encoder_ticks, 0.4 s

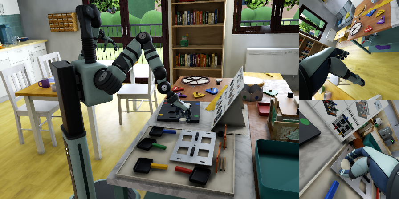R joints 132 -11 -53 135 -29 22 25, 374 -430 938, 0 0 -100, 66 -75 0, 32, tips 13 14 105, 20 59 105, 6 59 105, -8 36 47. L joints 161 -7 -86 110 -78 -31 -15, 346 423 1201, 0 0 -100, -100 0 0, 81, tips 13 10 103, 18 -89 104, 3 -89 105, -11 -90 102. Torso joints 719. Base. Camera -368 -1379 1518, 46 81 -36, 86 -51 -5
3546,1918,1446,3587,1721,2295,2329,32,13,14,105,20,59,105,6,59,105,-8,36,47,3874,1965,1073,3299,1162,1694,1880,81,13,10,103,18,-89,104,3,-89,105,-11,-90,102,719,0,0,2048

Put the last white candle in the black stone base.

3637,1886,1700,3570,1888,2292,2353,17,14,31,101,19,52,104,5,50,102,-8,36,47,3875,1966,1073,3297,1161,1694,1882,81,13,10,103,18,-89,104,3,-89,105,-11,-90,102,718,0,0,2048
